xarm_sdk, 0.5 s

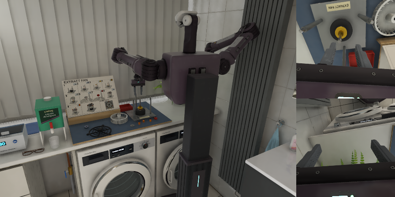R 366 -343 315, 0 0 -100, -9 100 0, 110. L 562 180 213, 0 0 -100, 3 100 0, 41. Base. Camera -956 533 739, 90 -26 -34, -28 -96 0
right.set_servo_cartesian([366.4, -342.7, 314.6, 179.8, -0.3, -174.6])
right.set_gripper_position(850)
left.set_servo_cartesian([562.3, 180.3, 213.3, 179.8, 0.0, 178.4])
left.set_gripper_position(320)
base.move(0.0, 0.0, 0.0)

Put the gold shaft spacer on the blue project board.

right.set_servo_cartesian([366.0, -342.4, 314.9, 179.8, -0.3, -174.6])
left.set_servo_cartesian([567.7, 164.0, 210.6, 179.9, 0.1, 178.4])
base.move(0.2, -0.1, 0.0)
